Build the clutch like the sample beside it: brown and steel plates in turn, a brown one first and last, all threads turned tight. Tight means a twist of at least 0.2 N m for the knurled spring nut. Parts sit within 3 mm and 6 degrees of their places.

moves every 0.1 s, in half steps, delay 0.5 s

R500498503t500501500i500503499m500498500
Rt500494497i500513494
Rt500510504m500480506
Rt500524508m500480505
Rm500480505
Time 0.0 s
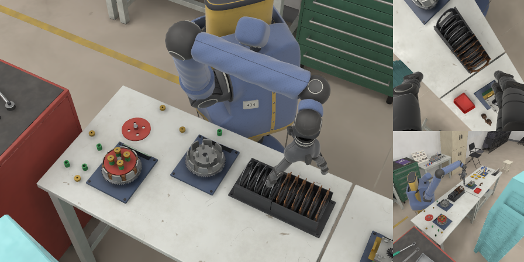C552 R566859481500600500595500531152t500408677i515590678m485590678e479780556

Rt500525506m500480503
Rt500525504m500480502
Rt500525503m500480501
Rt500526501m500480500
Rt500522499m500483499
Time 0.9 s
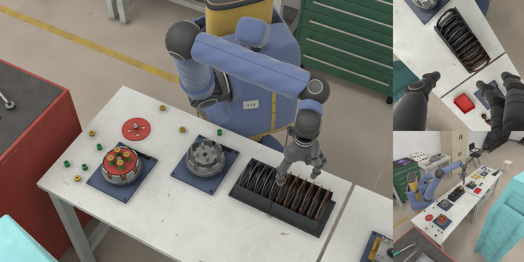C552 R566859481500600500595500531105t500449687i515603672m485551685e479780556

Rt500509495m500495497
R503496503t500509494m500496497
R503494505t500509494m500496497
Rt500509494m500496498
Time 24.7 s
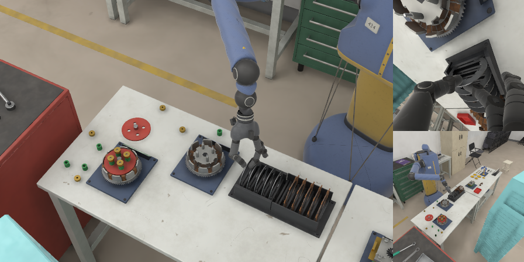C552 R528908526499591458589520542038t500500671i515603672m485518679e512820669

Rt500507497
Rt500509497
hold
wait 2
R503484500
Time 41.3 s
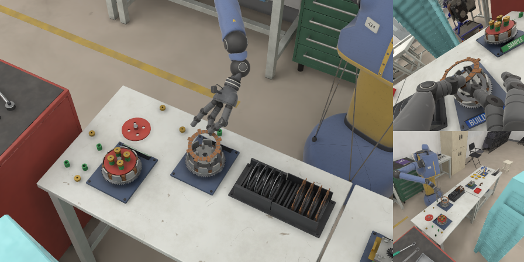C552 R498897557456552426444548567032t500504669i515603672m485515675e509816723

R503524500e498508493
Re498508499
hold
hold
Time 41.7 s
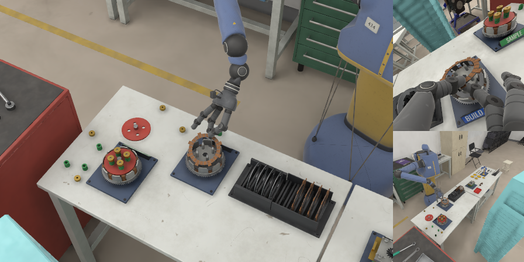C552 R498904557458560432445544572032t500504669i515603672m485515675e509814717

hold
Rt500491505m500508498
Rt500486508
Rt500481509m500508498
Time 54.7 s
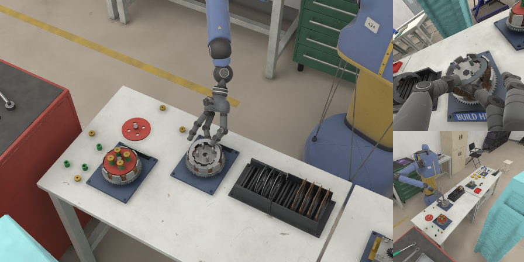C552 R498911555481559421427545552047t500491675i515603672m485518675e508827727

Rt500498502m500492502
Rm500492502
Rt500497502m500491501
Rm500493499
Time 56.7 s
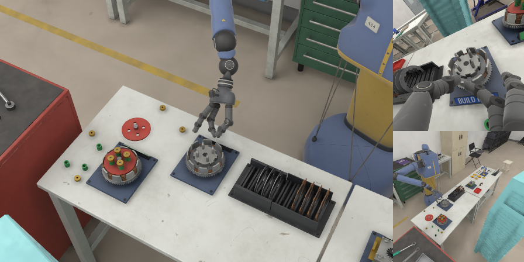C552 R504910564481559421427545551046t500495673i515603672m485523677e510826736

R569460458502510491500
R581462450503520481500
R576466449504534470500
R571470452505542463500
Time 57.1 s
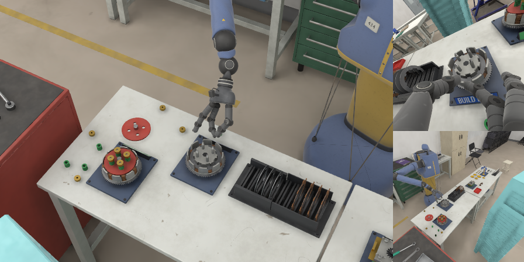C552 R505909563481559421427545551046t500495673i515603672m485522678e510826736

R565474453505544460500
R563478456505544460500
R563480456505546460500
R564478454506548458500e519456386
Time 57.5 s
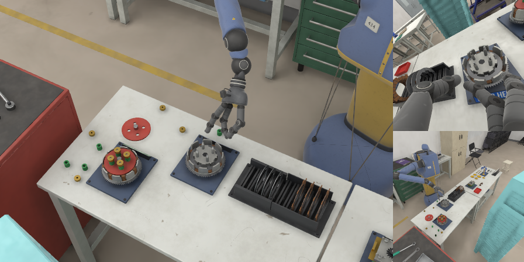C552 R517902555479561423435550557045t500495673i515603672m485522678e508821724

R568478450506550455500e525458385
R572480445507554451500
R574482445507556448500
R576484443507556448500
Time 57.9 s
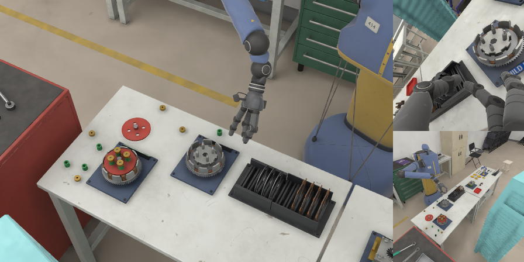C552 R531897546476570432473562574045t500495673i515603672m485522678e508812701

R575486440507558448500e529500405
R578490437507558448500e528510409
R581496434506554453500e525524417
R575506435504540464500e525526422
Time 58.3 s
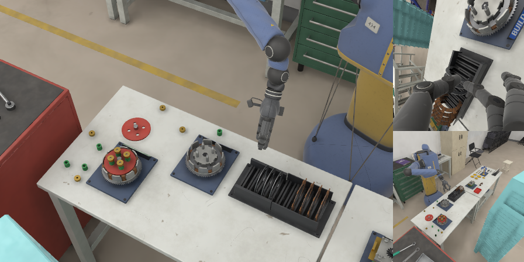C552 R546893535479580444523560576045t500495673i515603672m485522678e513803677

R571512437501524477500
R552518450500512490500
R534520466
R516514484
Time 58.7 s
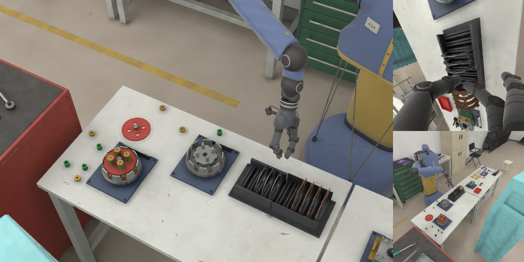C552 R562891522491589455573537558045t500495673i515603672m485522678e520803656

R505502497
hold
hold
R501514496498498499500
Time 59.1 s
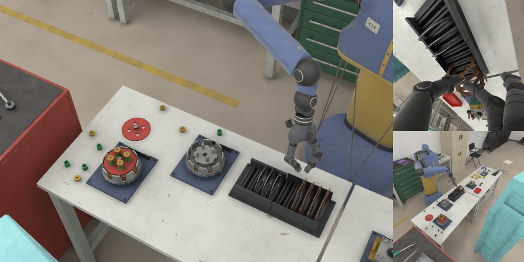C552 R576894510498591458589520541045t500495673i515603672m485522678e526807640

R498532490498496499500
R496536489
R498530490
R499524492
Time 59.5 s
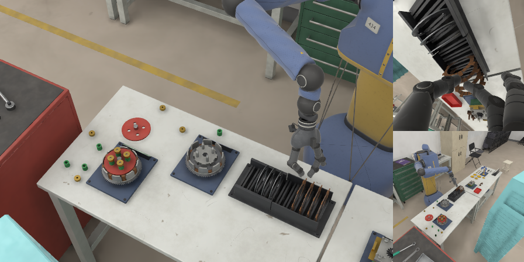C552 R578896508498591458589520541045t500495673i515603672m485522678e527808637

R499520492
R499512494499500502500
hold
hold
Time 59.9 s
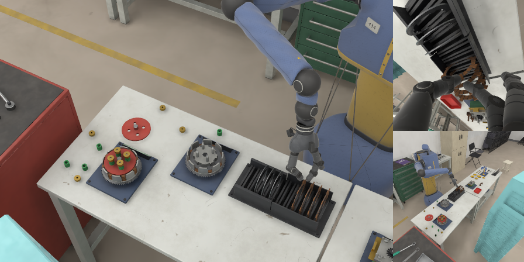C552 R577901506500591458589520542045t500495673i515603672m485522678e526813637

hold
hold
hold
R502498501
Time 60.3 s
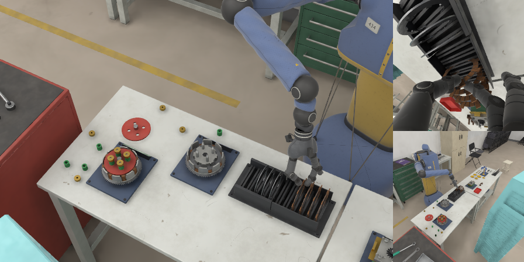C552 R577906504500590457588520542045t500495673i515603672m485522678e526816635

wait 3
Rt500510494m500483494
hold
Rm500484494
Rt500508495m500483492
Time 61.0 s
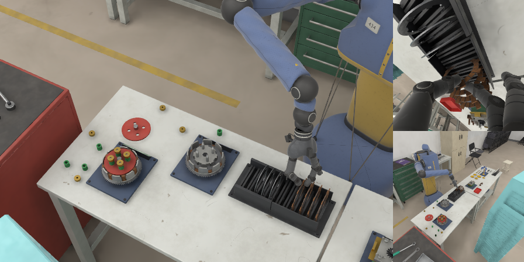C552 R576906504499590457588520542045t500495673i515603672m485522678e526816636

Rt500510495
Rt500512494
Rt500513494
Rt500514493
Rt500514492
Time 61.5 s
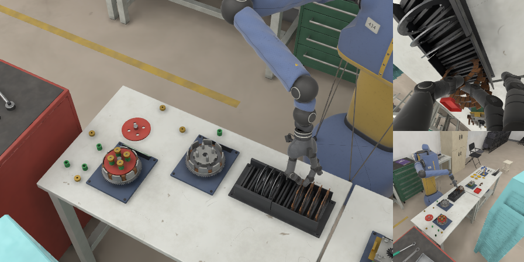C552 R576906504499590457588520542036t500500670i515603672m485513675e526816636

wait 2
R503484500
R503470500
R504454501e502472507
R504440501
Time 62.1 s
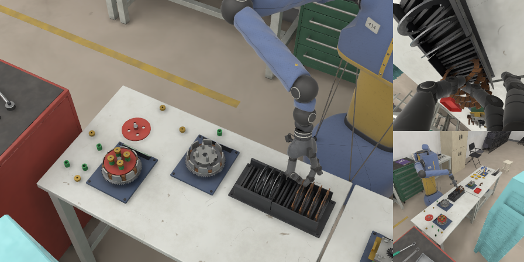C552 R576906504500590457588520542032t500504670i515603672m485515675e526816636

R503418500
R500404500
R489402507
R477416515
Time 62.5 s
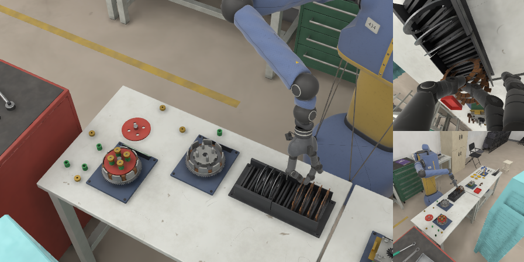C552 R576903504500590457588520542032t500504670i515603672m485515675e526814636

R450432532501494506500e489460548
R425448547500488516500
R417466556500474534500
R424482557502460548500
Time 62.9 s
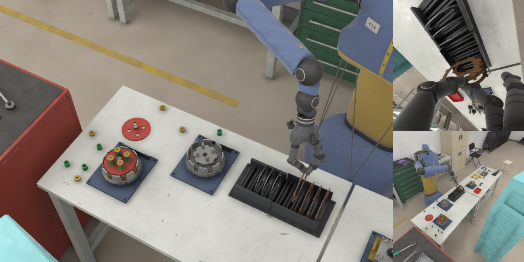C552 R576885505499590457588521542032t500504670i515603672m485515675e528805638

R428496555501454558500
R430504556500452562500e486474564
R429512561502450564500
R426518564502452564500
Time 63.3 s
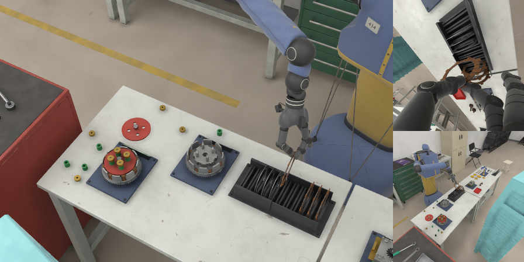C552 R563872512495590456583528548032t500504670i515603672m485515675e526795648

R422526565502452564500
R425528562501452561500e464534606
R433530556501456555500e469530612
R441530550500462547500e472540609
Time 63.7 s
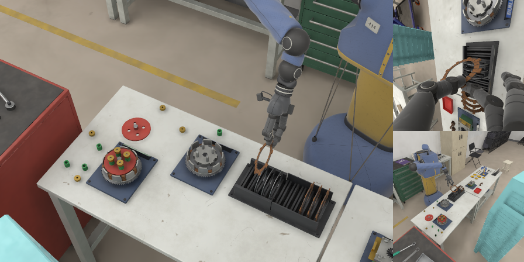C552 R546871525473583451543556571032t500504670i515603672m485515675e523788661

R442530548501464543500e470564615
R432534550499468538500e472578628
R424540554499474533500e478584630
R421546551498482522500e486578613
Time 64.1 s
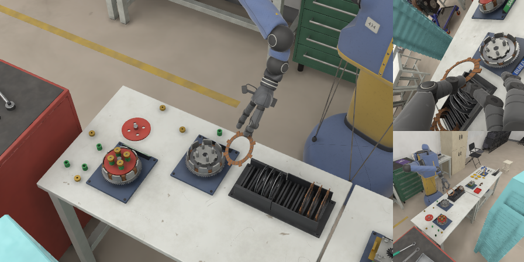C552 R528877538458567439487562577032t500504670i515603672m485515675e517791681

R427550544
R450548529499496502500
R473542517
R491524505
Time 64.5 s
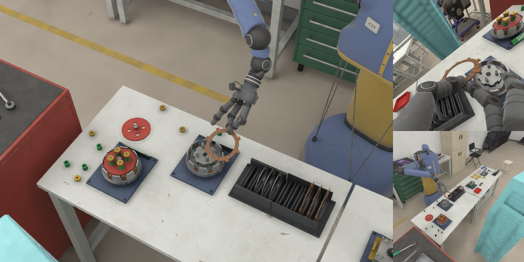C552 R513885548455554429451552570032t500504670i515603672m485515675e511801705

R499508502
hold
hold
hold
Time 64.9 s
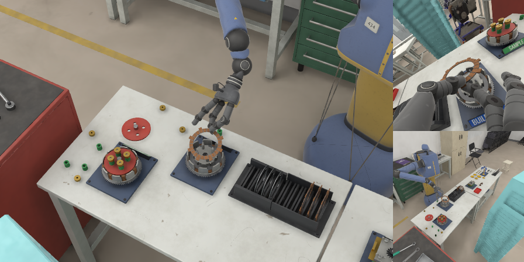C552 R499895557456551426443548567032t500504670i515603672m485515675e509814723

hold
R504512498507502498500
R507528495514502496500
R505534494513502497500e497494466
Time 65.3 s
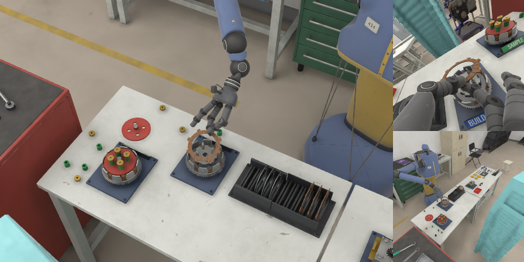C552 R498898557456551426443549567032t500504670i515603672m485515675e509817724

R504534498e497506482
R502530501e497516495
R503528503
R504516501
hold
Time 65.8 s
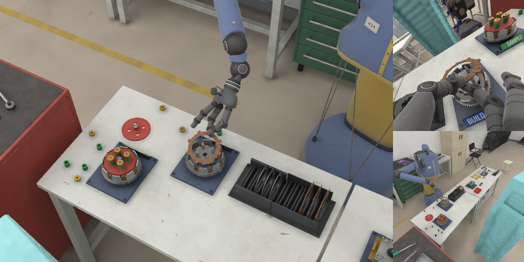C552 R499901557457555428445547569032t500504670i515603672m485515675e509816720

hold
Rt500491505m500509499
R501498498t500486508m500508499
Rt500481509m500508498
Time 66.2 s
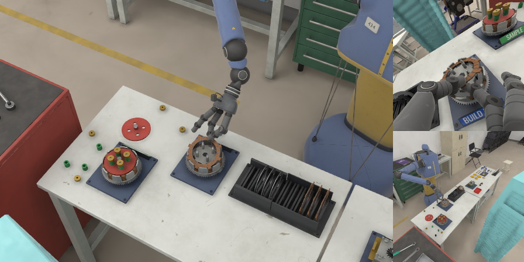C552 R499909557457557430445545571032t500504669i515603672m485515675e508818718

Rt500490505m500508500
Rt500503498m500503501
Rt500510496m500500502
Rt500509496m500497501
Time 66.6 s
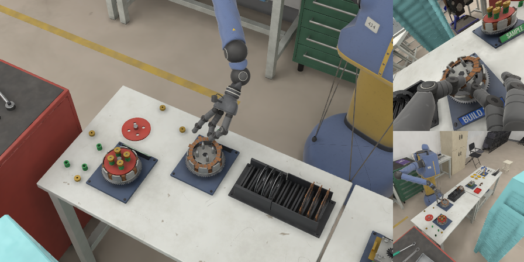C552 R499910557456557430445545571033t500504670i515603672m485516675e508818717

Rt500505497
hold
Rt500501499
Rm500498500
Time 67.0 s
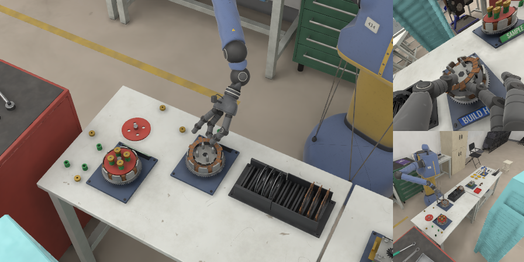C552 R499910557457557430445545571053t500489677i515603672m485526674e508818717

Rm500497500
Rm500496499
R503496503m500496499
R513492516
R523488532m500498499
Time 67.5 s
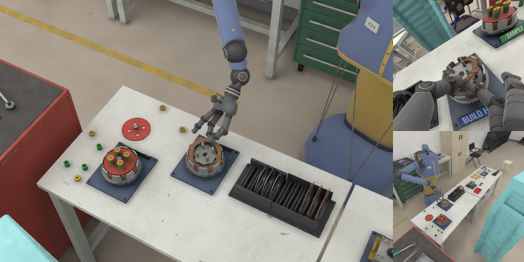C552 R499910557457557430445545571042t500499672i515603672m485523676e508818717

R526486540m500501499
R523488538m500502500
R516494521t500498501m500503502
R508498506t500497501m500502503
Rt500497501
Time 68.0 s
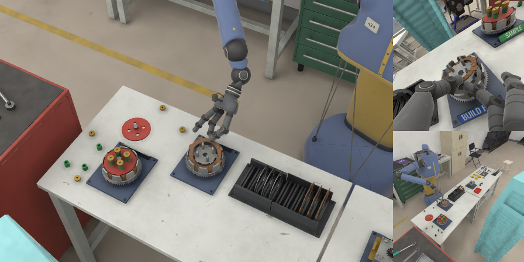C552 R500909559457557430445545571040t500499672i515603672m485520675e508818719

hold
R505494497t500498500m500499501e500498497
R519480490e500486487
R535466477500502497500e500478469
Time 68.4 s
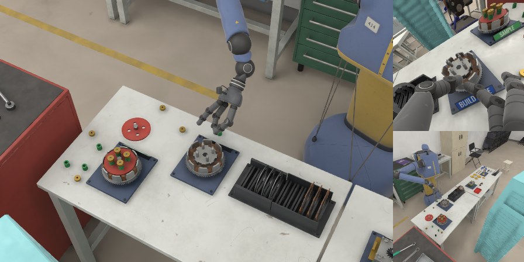C552 R504908565456557430445545571042t500498673i515603672m485522676e509819726

R545462462500516482500e494492441
R552462450498530467500e493494408
R549470450499538457500e498480392
R544476456499542455500
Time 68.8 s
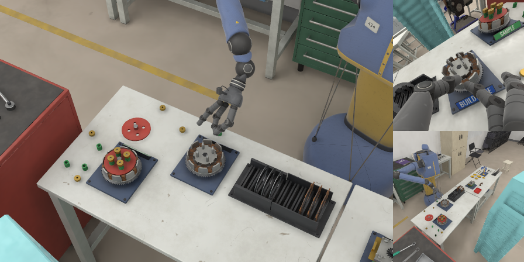C552 R504907565456557430445545571045t500495673i515603672m485523678e509818725

R542476459498546452500
R543478455498550446500
R548478449499554439500
R547482446499554439500
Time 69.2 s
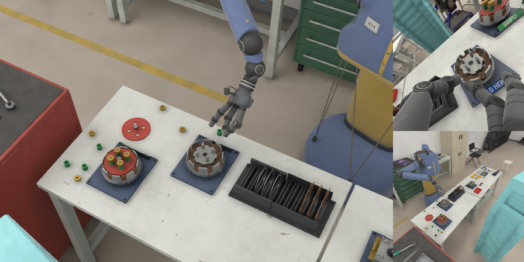C552 R514900556457563435464554576046t500494673i515603672m485522678e508815712

R549484444499556439500e511500431
R547488446497554438500e508512444
R547490446497552441500
R549496441498548446500
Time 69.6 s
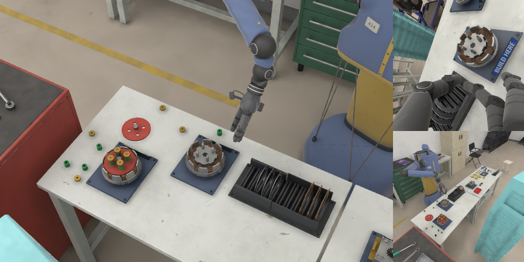C552 R523897547465577447514560579046t500494673i515603672m485522678e510808692

R549502441497538456500
R541510448498522475500
R531514463
R518508481498502499500
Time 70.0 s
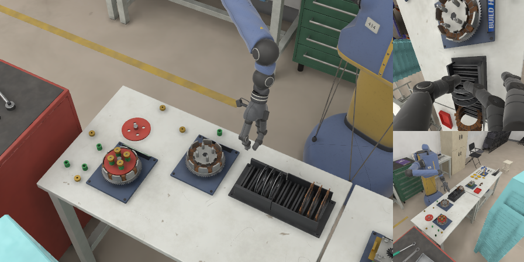C552 R534894536485589457569541560046t500494673i515603672m485522678e512807676

hold
hold
hold
R499514492500498503500
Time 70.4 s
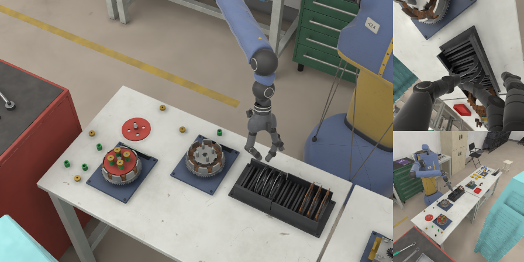C552 R543896524499591458589520541046t500494673i515603672m485522678e514814665

R494530485502498504500e503512484
R493536484e504516480
R493530486500498503500e502518486
R496528489
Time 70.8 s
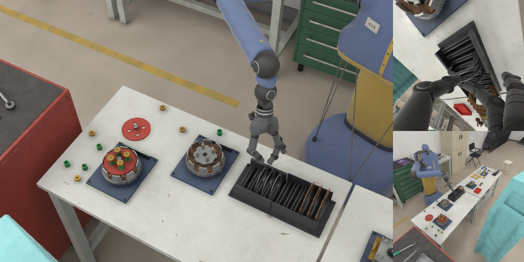C552 R544897523499591457589520541046t500494673i515603672m485522678e514815663

R498522490500500500500
R499512494
hold
hold
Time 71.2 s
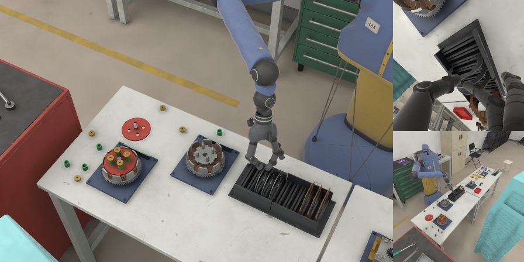C552 R542904520498591459588521542046t500494673i515603672m485522678e515816660

hold
hold
R503498500t500510494m500483494
hold
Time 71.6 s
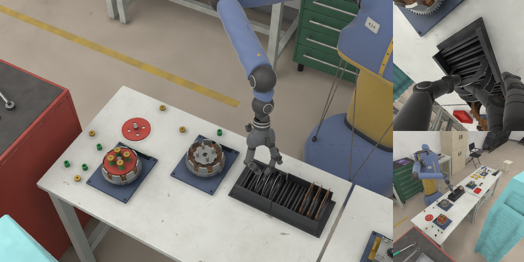C552 R541908518498591459588521542046t500494673i515603672m485522678e515819658

Rm500483493
Rt500507496m500483492
Rt500509495
Rt500510495
Rt500512494
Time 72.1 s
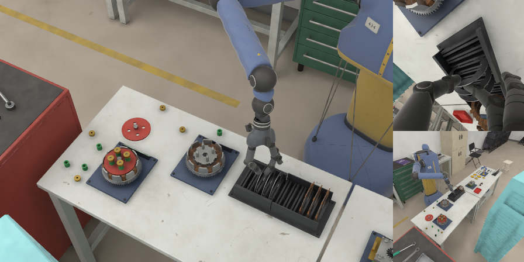C552 R541908518498591459588521542042t500497672i515603672m485519677e515819658

Rt500513493
Rt500514493
hold
hold
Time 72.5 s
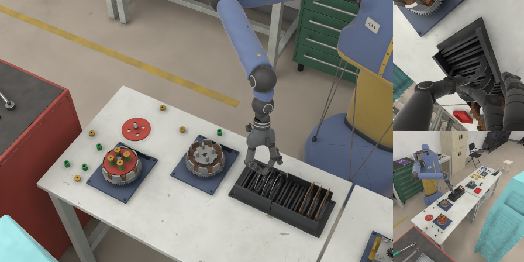C552 R541908518498591459588521542034t500500670i515603672m485511674e515819658

hold
R503484500
R503468500
R504450501
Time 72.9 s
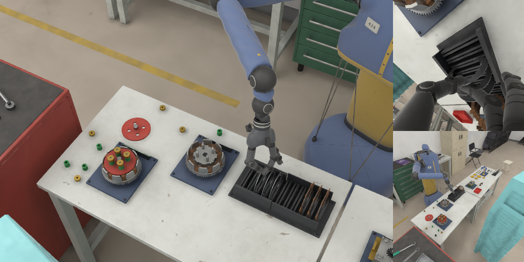C552 R541908518498591459588521542032t500503670i515603672m485513675e515819658

R503436503
R503412500
R500394500e512442505
R490396510500498503500
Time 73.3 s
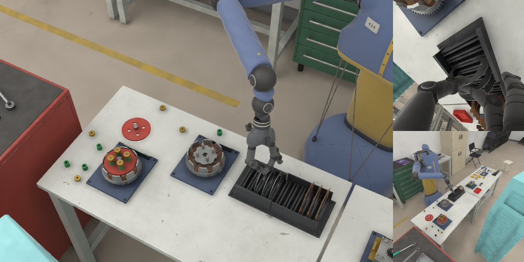C552 R541906518498591458588521542031t500504670i515603672m485513675e515819658

R473408520499494507500
R466436529496480523500
R465462533494466539500
R468482538491456552500
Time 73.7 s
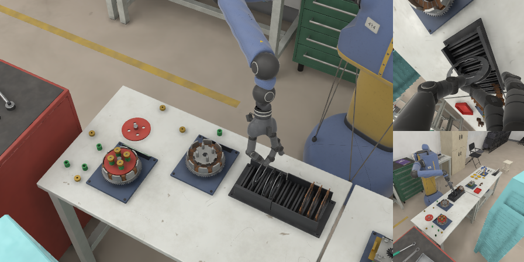C552 R541890518498591458588522542031t500505670i515603672m485514675e516812659

R473492542487450559500
R474504544486448561500e480508587
R472512547487448562500
R472520547488450558500
